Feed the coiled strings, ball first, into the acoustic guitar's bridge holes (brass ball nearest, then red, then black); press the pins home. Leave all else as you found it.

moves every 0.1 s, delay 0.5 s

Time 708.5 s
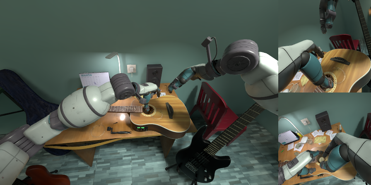C540 R537577348428569490525539589007t522539654i524578655m508554593e656575267 L519610354526596508435523428061t522498654i521386655m509446593e386600291 E494540

L501523501t502492486i502509493
L500513500t501492492i502510498
Lt500491497i501510500
Lt500491499i501510500
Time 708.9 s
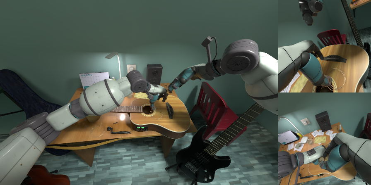C540 R537577348428569490525539589007t522539654i524578655m508554593e655575267 L529621360514599498419510442042t522486651i522402647m509446593e398596301 E494540

Li500505500
Lt500494500i500505500
L499500500t500493500i500503500
Lt500501500i500501499
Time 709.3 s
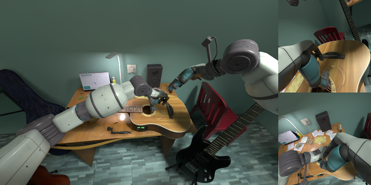C540 R537577348428569490525539589007t522539654i524578655m508554593e656575267 L530630361512599498417509445025t524475634i525413635m509446593e401599300 E494540

Lt500500499i501505498m500500499
Lt500501500i500501500m500500501
Lt500497500
Lt500496501m500500501
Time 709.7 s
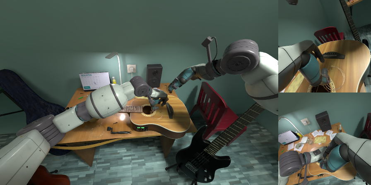C540 R537577348428569490525539589007t522539654i524578655m508554593e655575266 L530630361513599498417509444011t524466633i526422636m509446592e401599300 E494540

L501502499t500499500i500501500
L502510496t501496498i501504498m500500497
L504518493t500498500i500499500m500499500
L504521493t500498500e501508495
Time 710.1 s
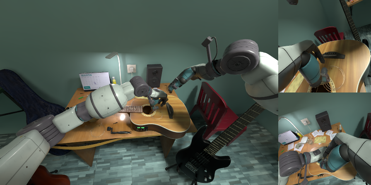C540 R537577348428569490525539589007t522539654i524578655m508554593e656575266 L530630361513599498417510444007t524464633i527426634m509446592e400599300 E494540

L504518495m500500502
L502516497
L501513498
L500506500
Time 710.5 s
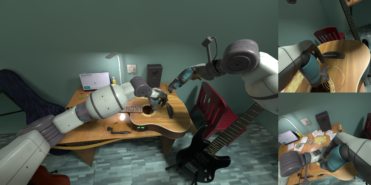C540 R537577348428569490525539589007t522539654i524578655m508554593e656575266 L531631361513599498417509444004t524461633i527426635m509446593e401600300 E494540

hold
L500502500
Lt500500501
hold
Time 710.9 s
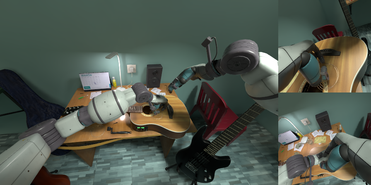C540 R537577349428569490525539589007t522539654i524578655m508554593e656576266 L532639358513599498417509444003t524459633i527424635m509446593e401604298 E494540

hold
hold
hold
L500503501t500501501
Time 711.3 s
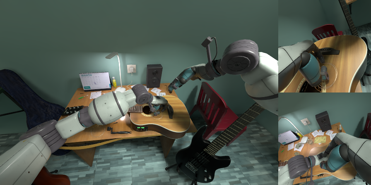C540 R537577349428569490525539589007t522539654i524578655m508554593e656576267 L532640358513599498417509444003t524459633i527424635m509446593e401604298 E494540

L500504501
L500505501
Lt499501502
hold
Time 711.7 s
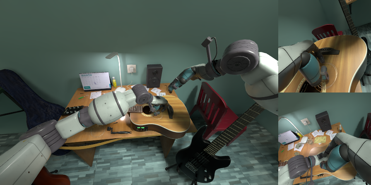C540 R537577349428569490525539589007t522539654i524578655m508554593e656576267 L532640358512599498417509444003t524458633i527424635m509446593e401604298 E494540

hold
L500496500
L500488500t499502502
L498487499
L496494497t500500499
L496505497
L498511499
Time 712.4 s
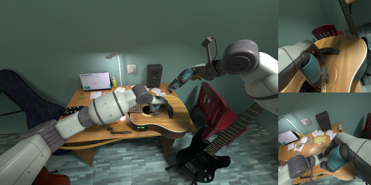C540 R537577349428569490525539589007t522539654i524578655m508554593e656576267 L532640359512599498417509444003t524458633i527424635m509446593e401604298 E494540

L500512500
L500508500
hold
L500503500
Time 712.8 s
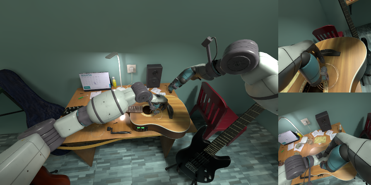C540 R537577349428569490525539589007t522539654i524578655m508554593e655575266 L531637358512599498417509444004t524460635i527424635m509446593e400603298 E494540

Lt501500501
hold
Lt501501501
Lt500498501i500503500
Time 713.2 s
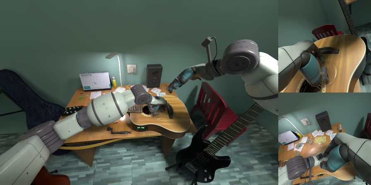C540 R537577349428569490525539589007t522539654i524578655m508554593e656575266 L531640358513599498417510444003t524459633i527424635m509446593e400605296 E494540

Lt500496500i500505500
hold
Lt500497500i501505500
Lt500498501i501505500
Lt500498501i501505500
Lt500497501i500505500
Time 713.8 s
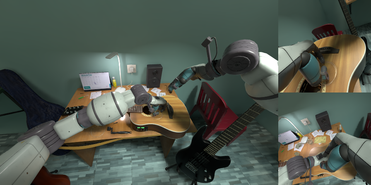C540 R537577349428569490525539589007t522539654i524578655m508554593e656576267 L531640358512599498417509444002t524458633i527425635m509446593e400605297 E494540

Lt500497500i500505499
Lt500496500i500505499
Lt500500499i500502499m500500499
Lt501497499i501504498m500500497
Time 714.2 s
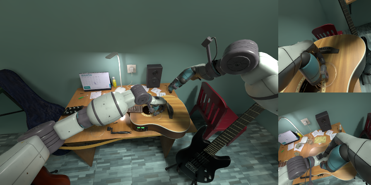C540 R537577349428569490525539589007t522539654i524578655m508554593e656576267 L531641358512599498417509444000t524454632i528431635m509446593e400605297 E494540

Lt501497498m500501496
Li501504498m500501496
Lm500500496
L501500500m500500496
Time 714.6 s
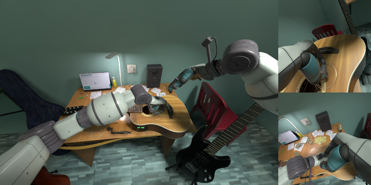C540 R537577349428569490525539589007t522539654i524578655m508554593e656576267 L531640358513599498417510444000t524452633i528435636m509446593e400605297 E494540

L502496501
L502491502m500500496
L501485502t500497499i500503498
L500476500t500498499m500499498e499487508
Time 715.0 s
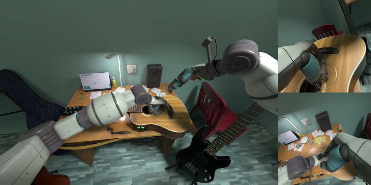C540 R537577349428569490525539589007t522539654i524578655m508554593e656576267 L531640358513599498417510444000t524453633i528435636m509446590e400605297 E494540

L500471500m500499500e499484510
L500478500
Lm500500501
L500499500
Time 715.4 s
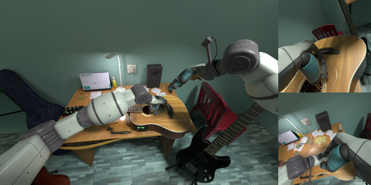C540 R537577349428569490525539589007t522539654i524578655m508554593e656575266 L531639358513599498417510444000t524453633i528435636m509446585e400604297 E494540

hold
hold
R511506501505495500500
R521512502511490499500 L500497500499501500500
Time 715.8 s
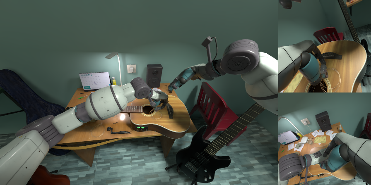C540 R537577349428569490525539589007t522539654i524578655m508554593e656575267 L531629358513599499417510444000t524453633i528435636m509445584e400599300 E494540

R529515503514487499500 L501478500499504499500
R529515502515487499500 L501455500499507499500
R528515503515487499500 L499442500499509498500
R525517503514486499500 L499441500498509498500
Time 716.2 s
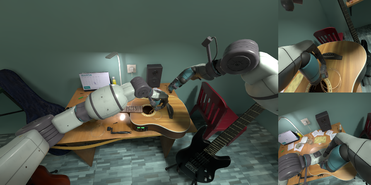C540 R537577348428569490525539589007t522539654i524578655m508554593e656575266 L531629358513599498417510444000t524453633i528435636m509446584e400599300 E494540

R522519505514486499500 L499442500498509498500t500497499m500500501e503470515
R519522506514487500500 L499442501498509498500m500499500e504469515
R515525508515487500500 L499442501498509498500m500500499e506470514
R510529508515487499500 L499442500498509498500t501496499i501504498m500500498e508472514
